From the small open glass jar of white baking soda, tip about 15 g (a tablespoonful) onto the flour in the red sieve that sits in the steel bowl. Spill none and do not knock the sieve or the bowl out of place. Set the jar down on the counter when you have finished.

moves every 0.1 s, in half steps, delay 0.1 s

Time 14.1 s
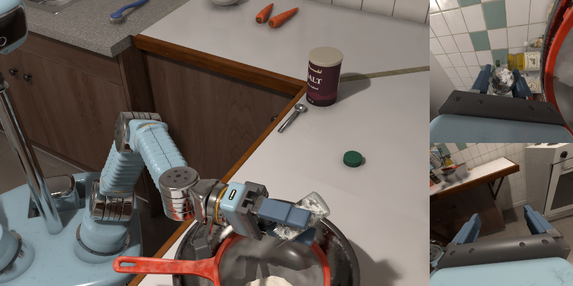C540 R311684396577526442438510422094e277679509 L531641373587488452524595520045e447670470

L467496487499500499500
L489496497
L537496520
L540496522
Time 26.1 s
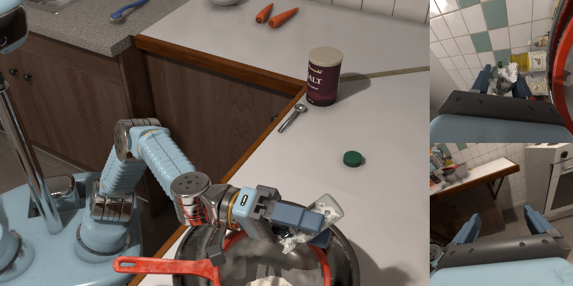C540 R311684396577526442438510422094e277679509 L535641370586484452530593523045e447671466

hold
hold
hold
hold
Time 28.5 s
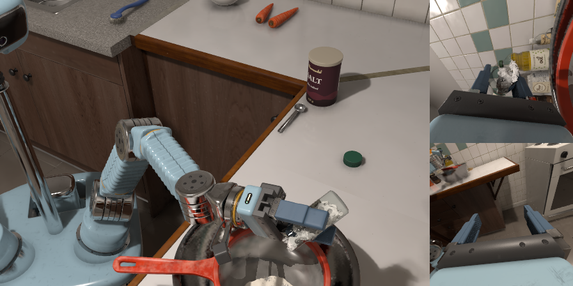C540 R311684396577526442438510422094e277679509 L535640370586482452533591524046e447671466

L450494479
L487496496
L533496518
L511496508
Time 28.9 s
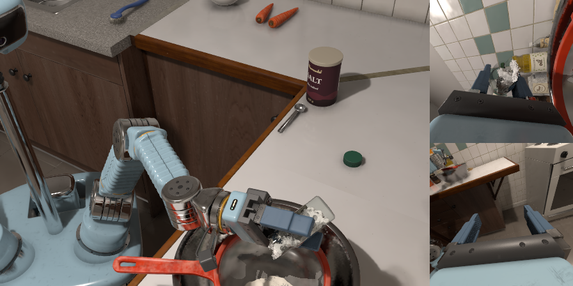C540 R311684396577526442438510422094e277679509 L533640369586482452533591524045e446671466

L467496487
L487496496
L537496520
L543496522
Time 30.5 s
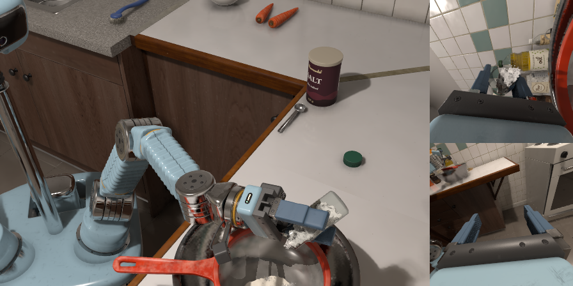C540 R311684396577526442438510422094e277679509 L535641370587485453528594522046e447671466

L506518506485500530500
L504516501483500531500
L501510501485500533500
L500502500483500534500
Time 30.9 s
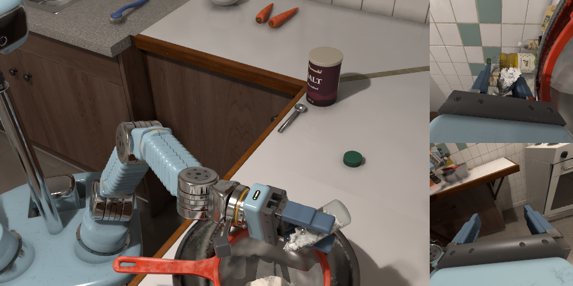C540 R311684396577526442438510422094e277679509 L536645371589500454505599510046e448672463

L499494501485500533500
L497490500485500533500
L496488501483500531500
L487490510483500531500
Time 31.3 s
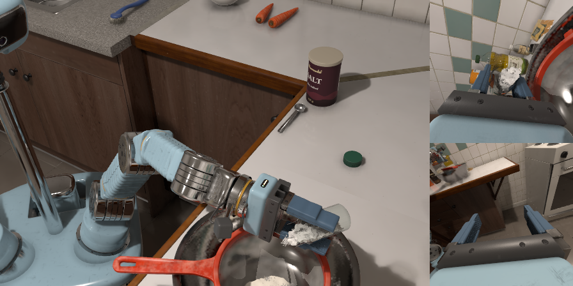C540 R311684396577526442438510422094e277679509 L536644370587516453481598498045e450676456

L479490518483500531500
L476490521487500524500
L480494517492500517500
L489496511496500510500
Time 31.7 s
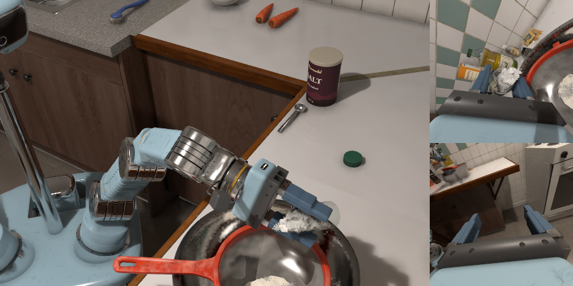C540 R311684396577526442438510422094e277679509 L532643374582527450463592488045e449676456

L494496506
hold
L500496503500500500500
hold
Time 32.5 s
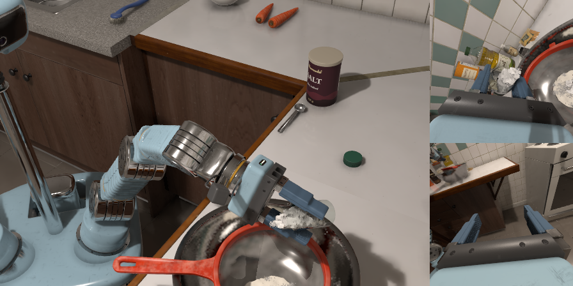C540 R311684396577526442438510422094e277679509 L531643375582529451460591486046e449676456

L496498544489482517500
L496500555487478521500
L496500561486476523500
L495500562485474521500
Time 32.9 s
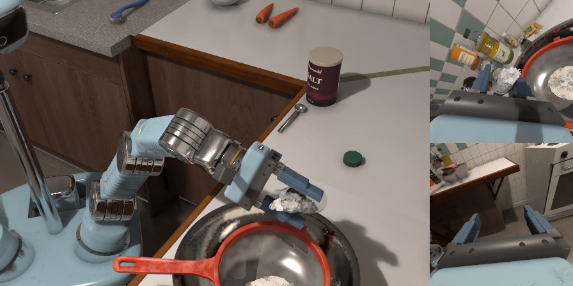C540 R311684396577526442438510422094e277679509 L530644386584537460450582471046e448674459

L493500564483474520500
L492502562482476521500
L495502562480476520500
L493504564482476518500
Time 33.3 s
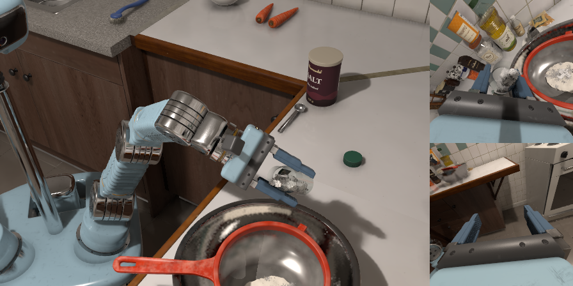C540 R311684396577526442438510422094e277679509 L529645399584545470446568451045e447671466

L493506564480476517500
L495508562480476517500
L493510561479476516500
L493512558477476514500
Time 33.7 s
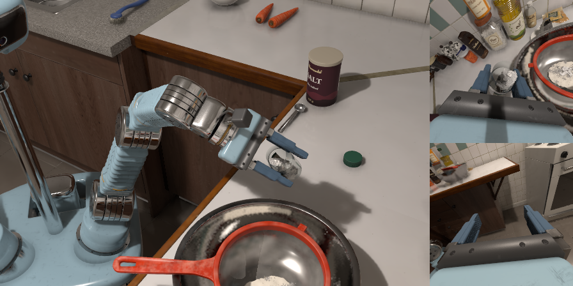C540 R311684396577526442438510422094e277679509 L528647412583551478450553432045e445668476

L492516557477476514500
L493520555477476514500
L495522551477476511500
L495526548476476510500
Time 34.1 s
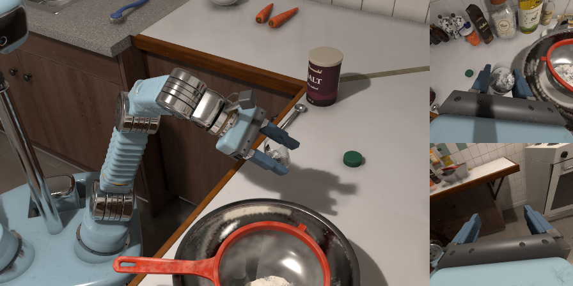C540 R311684396577526442438510422094e277679509 L526652423582555484459535416045e444666487

L496530544475474509500
L496532541475476509500
L496536535473476507500
L496542530473476507500e500504545
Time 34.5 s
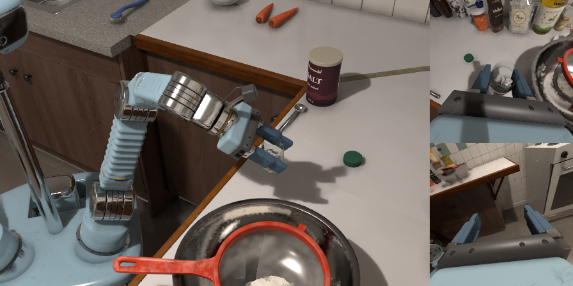C540 R311684396577526442438510422094e277679509 L526660432581557488475516405045e442666498

L497558525476478504500e500506545
L499572521479480504500
L497572517486486503500
L496562507
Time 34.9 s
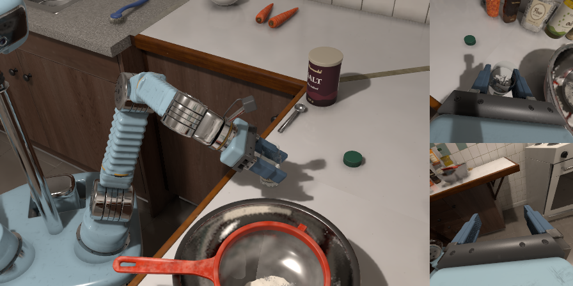C540 R311684396577526442438510422094e277679509 L525674436582557490488500401045e441667508

L497544503
L499528501
L499516501
L499510501
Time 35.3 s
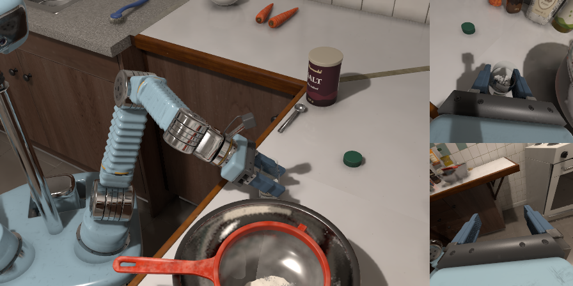C540 R311684396577526442438510422094e277679509 L525682436581557491489500401045e440667510

hold
L500500500
hold
hold
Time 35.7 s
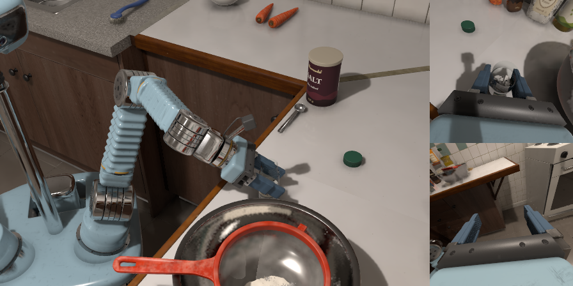C540 R311684396577526442438510422094e277679509 L525683436581557490489500401046e440667510

hold
L500498500500500500500
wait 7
L500498500500500500529
hold
hold
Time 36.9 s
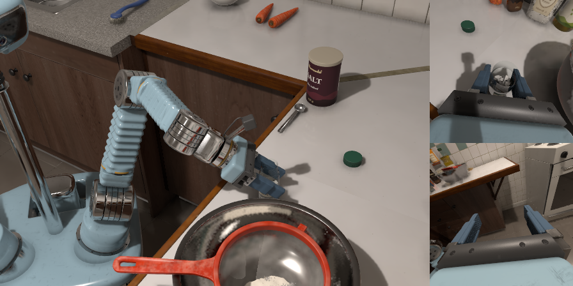C540 R311684396577526442438510422094e277679509 L525683436581558491489500401057e440667510

hold
hold
hold
L497496503
L489490503
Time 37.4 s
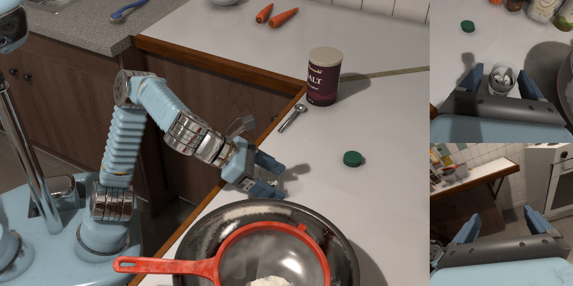C540 R311684396577526442438510422094e277679509 L525683436581558491489500401075e440667510

L476482504
L460468506
L448458507500500500519
L438450509
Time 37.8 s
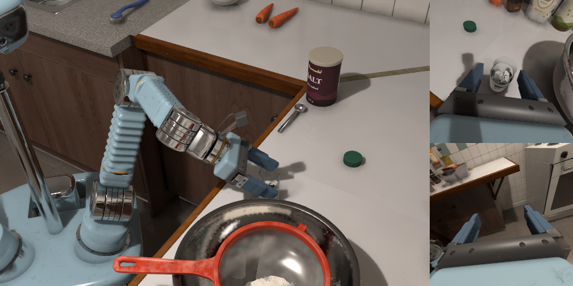C540 R311684396577526442438510422094e277679509 L519678437581558490488500401075e439668513

L434448510
L438452509
L449458509
L463470506
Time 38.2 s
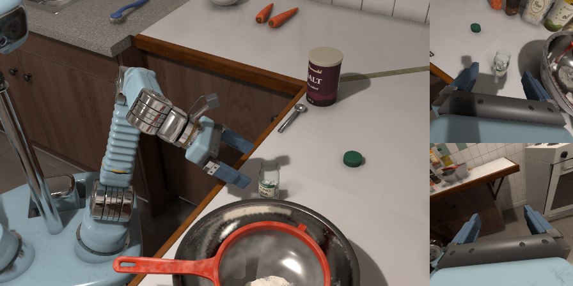C540 R311684396577526442438510422094e277679509 L505668439581557490488500401094e438668514

L475478503
L486488503
hold
hold
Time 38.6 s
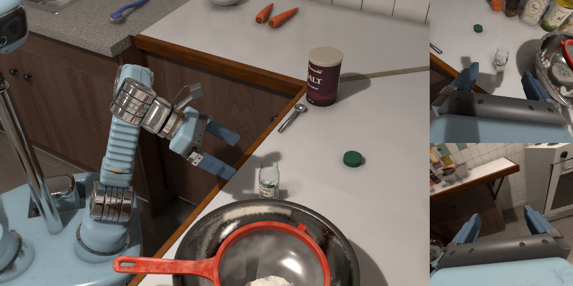C540 R311684396577526442438510422094e277679509 L500665439581558491489500401094e438668514

hold
hold
hold
L501498499
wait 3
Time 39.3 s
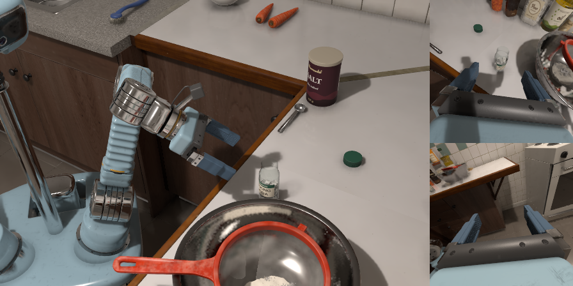C540 R311684396577526442438510422094e277679509 L501665439581558491489500401094e438667514

hold
hold
hold
hold
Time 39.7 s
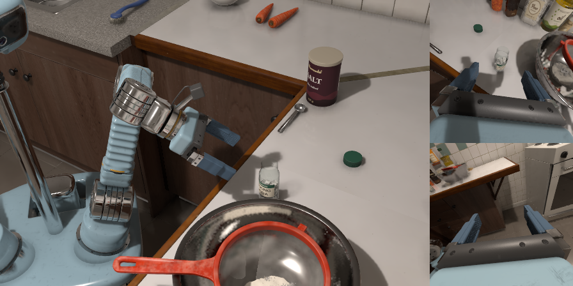C540 R311684396577526442438510422094e277679509 L501665439581558491489500401094e438667514

hold
hold
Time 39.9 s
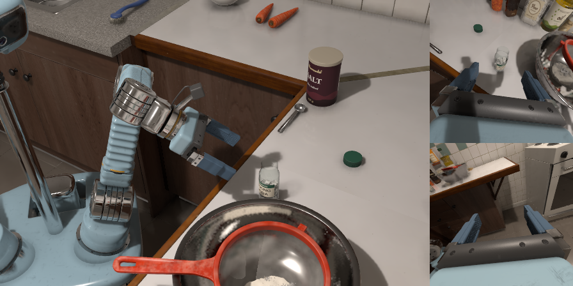C540 R311684396577526442438510422094e277679509 L501665439581558491489500401094e438667514

hold
hold
hold
hold
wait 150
done
